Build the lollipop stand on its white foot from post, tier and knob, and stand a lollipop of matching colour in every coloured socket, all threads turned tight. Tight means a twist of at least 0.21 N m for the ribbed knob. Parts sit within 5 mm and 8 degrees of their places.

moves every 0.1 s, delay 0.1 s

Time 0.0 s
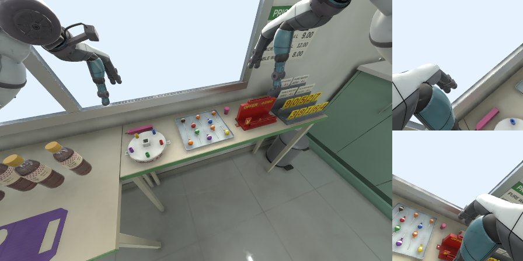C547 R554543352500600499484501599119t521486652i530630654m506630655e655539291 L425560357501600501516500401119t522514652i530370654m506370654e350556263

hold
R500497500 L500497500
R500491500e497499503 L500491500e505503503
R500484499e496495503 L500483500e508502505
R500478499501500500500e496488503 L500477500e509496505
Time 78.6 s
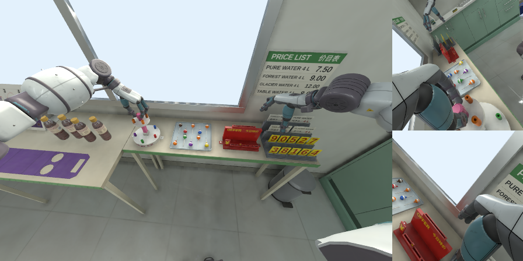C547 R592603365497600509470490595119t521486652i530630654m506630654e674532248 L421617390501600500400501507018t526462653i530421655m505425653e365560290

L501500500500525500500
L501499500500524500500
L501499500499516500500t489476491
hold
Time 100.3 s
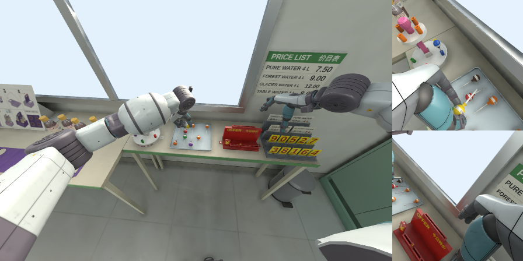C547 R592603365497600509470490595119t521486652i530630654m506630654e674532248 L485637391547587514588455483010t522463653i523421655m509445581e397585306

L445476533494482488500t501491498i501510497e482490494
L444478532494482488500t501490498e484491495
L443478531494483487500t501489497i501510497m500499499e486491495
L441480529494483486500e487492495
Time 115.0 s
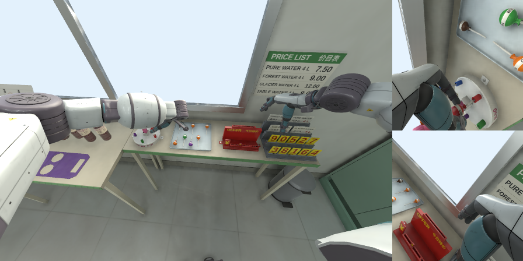C547 R592603365497600509470490595119t521486652i530630654m506630655e674532248 L438641384421555474507466406013t522466653i523420654m509444578e395557315

Lt500505500i499494500m500501504
Li499494500m500502509
Li499496500m500502509
L501499501m500500507
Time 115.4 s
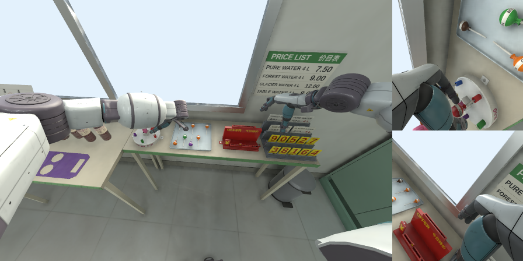C547 R592603365497600509470490595119t521486652i530630654m506630654e674532248 L438641384421555474507466406020t522470653i523414654m509446585e395557314

L506496502i500499500m500500506
L513492504t500501501m500500503
L520490506498503498500m500500503
L524491506495508494500
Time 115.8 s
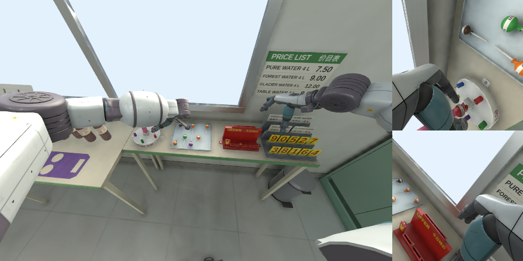C547 R592603365497600509470490595119t521486652i530630654m506630655e674532248 L441639386421555474507466406021t522471653i522413655m509446591e397557315

L524496504490516488500
L521502503486522482500e481495491
L519506502485526480500e477497488
L520506502485526479500e478501487
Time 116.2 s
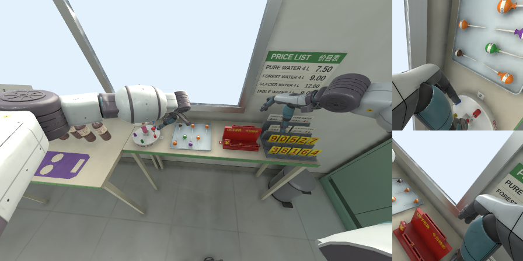C547 R592603365497600509470490595119t521486652i530630654m506630655e674532248 L451638388427566483477453415022t522472653i523413655m509446593e395555315

L521507502484526478500
L520507504483526478500
L520507504484526478500
L519507505484526478500
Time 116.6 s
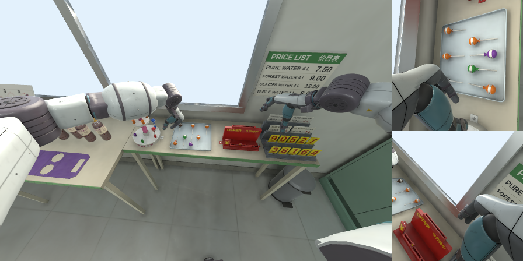C547 R592603365497600509470490595119t521486652i530630654m506630654e674532248 L461642389444582491435450443022t522472653i523413655m509446593e389558311

L519507505484526478500
L519508505484526478500
L520508505484526479500
L520509506484526479500
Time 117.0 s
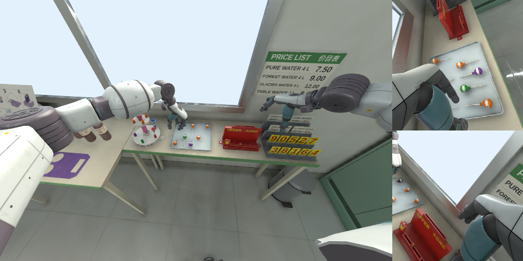C547 R592603365497600509470490595119t521486652i530630654m506630655e674532248 L470645391467594489408466483022t522472653i523413655m509446593e392566311

L519508506484524481500
L517508506486522483500
L515506504489518486500
L511506502492513490500
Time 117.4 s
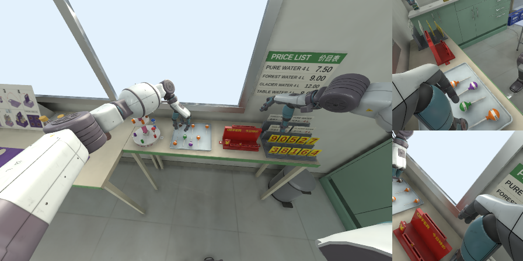C547 R592603365497600509470491595119t521486652i530630654m506630654e674532248 L479648393488596477402492520022t522472653i523413655m509446593e410575316

L506503501495508495500
hold
hold
hold
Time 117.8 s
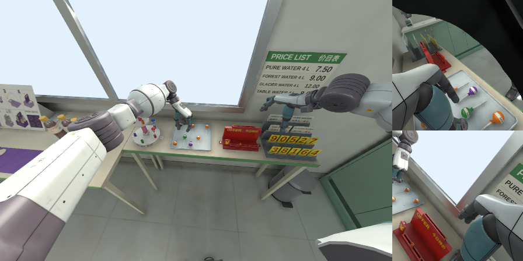C547 R592603365497600509470490595119t521486652i530630654m506630654e674532248 L481649394492596472405501530022t522472653i523413655m509446593e422577320

L505510496
L509520492501499501500e497508497
L508526490e497511496
L503522492t500497500i500501500e498510496
